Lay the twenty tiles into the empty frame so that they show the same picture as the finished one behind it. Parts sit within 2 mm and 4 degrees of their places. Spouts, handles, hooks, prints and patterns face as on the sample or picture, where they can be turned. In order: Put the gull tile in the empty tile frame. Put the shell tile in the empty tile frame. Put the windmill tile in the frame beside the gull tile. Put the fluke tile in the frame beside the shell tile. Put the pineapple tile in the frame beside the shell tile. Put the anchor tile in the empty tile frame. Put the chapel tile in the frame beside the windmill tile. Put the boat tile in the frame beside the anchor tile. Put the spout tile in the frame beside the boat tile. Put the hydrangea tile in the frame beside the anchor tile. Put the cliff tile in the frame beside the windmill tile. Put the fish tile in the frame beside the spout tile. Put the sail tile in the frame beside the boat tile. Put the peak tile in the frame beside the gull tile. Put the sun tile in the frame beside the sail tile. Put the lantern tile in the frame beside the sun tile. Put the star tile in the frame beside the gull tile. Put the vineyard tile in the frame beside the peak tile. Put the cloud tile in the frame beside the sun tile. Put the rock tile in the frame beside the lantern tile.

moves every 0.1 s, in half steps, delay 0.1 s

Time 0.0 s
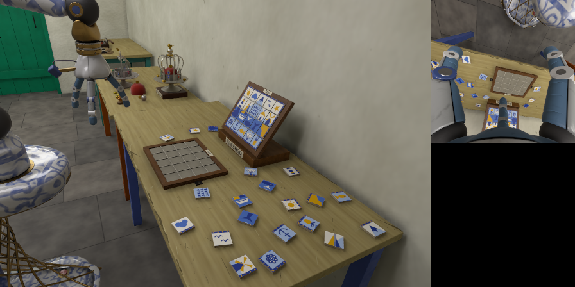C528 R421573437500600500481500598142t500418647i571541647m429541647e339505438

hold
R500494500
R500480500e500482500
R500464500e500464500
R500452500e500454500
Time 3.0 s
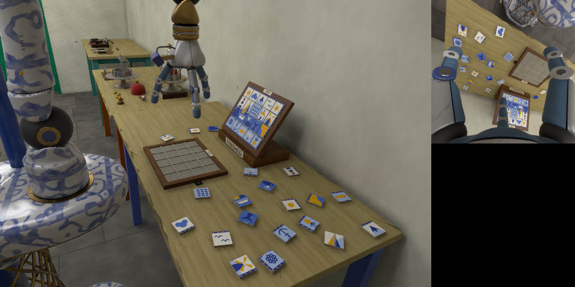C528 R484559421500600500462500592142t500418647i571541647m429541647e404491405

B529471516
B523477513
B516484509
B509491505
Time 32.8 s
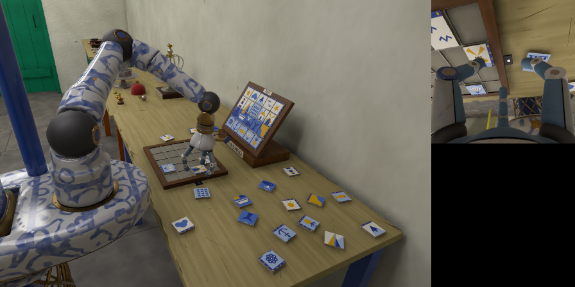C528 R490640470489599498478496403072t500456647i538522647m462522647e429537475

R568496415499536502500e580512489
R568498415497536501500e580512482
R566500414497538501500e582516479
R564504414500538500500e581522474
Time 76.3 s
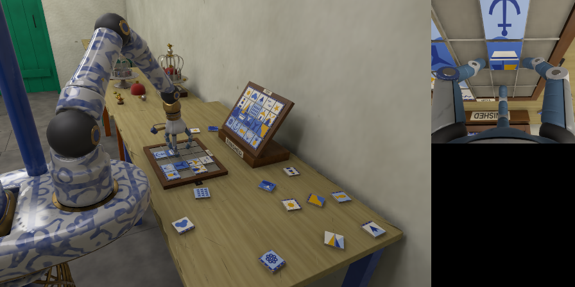C528 R466647517511599507507492599070t500456647i540523647m465520646e426526468

Rm498501500
R501498498
R509488493500504500500
R523476485500508500500
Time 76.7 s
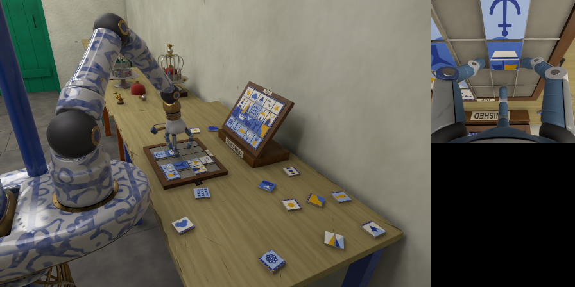C528 R466647517511599507507493599072t500456647i539522647m462522647e425526468

R545474473500514500500
R562478462500520500500
R579482452498526499500
R588484447498528499500
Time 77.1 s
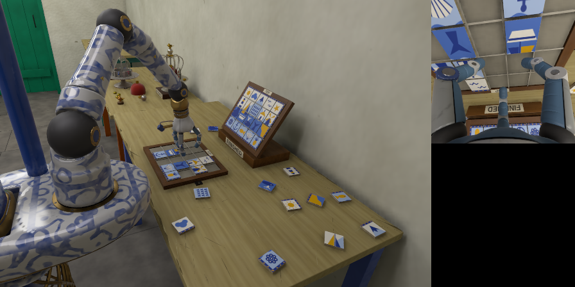C528 R474643512511599506516492598072t500456647i539522647m462522647e429523465

R592488446500530500500
R593492444500530500500
R593494444499530497500
R592496446499530497500
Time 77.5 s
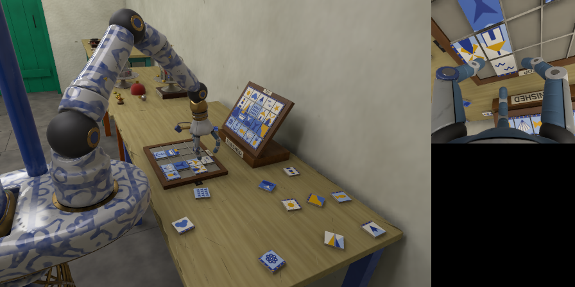C528 R496640499512599502539493592072t500456647i539522647m462522647e439522463

R593498444498530499500e546518499
R593500444500530500500e548522499
R593500444501528498500
R591500444499528497500
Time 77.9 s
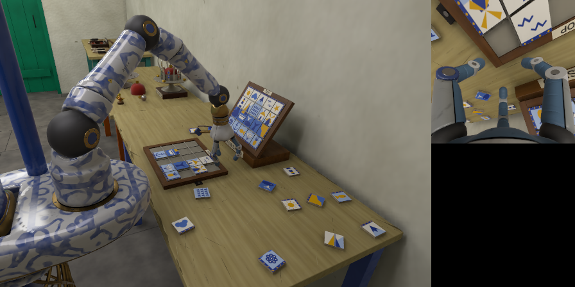C528 R516640487513599499558493581072t500456647i539522647m462522647e449526462

R591502444498530499500
R592504446500530500500
R592504446501528498500
R592506446499528497500
